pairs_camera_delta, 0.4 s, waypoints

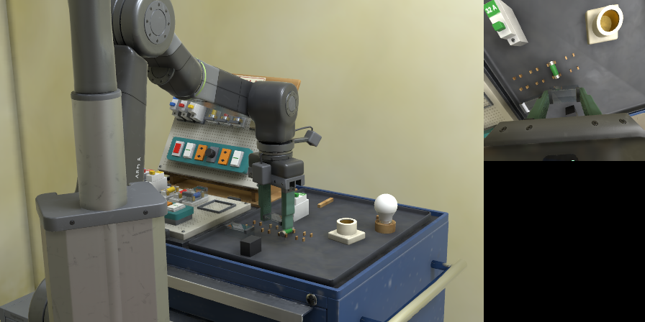R 66 109 1477, 2 97 26, 61 19 -77, 53. Base. Camera 547, -2 -96 -26

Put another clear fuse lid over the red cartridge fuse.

position x=-71 y=-35 z=+69 rotation rx=+1.0 ry=+25.5 rz=+7.4 grip=-10 | base forward=+0 left=+0 turn_left=+0.0
